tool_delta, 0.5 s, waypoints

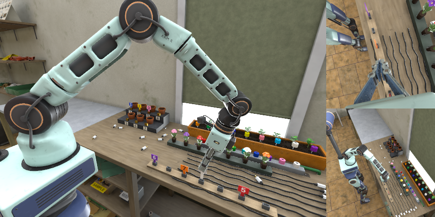R 154 415 482, -24 96 14, 49 -1 87, 2. Base. Camera 516, 0 35 94, 100 1 0

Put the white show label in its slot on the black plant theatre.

R572550452500500499498 B500500500
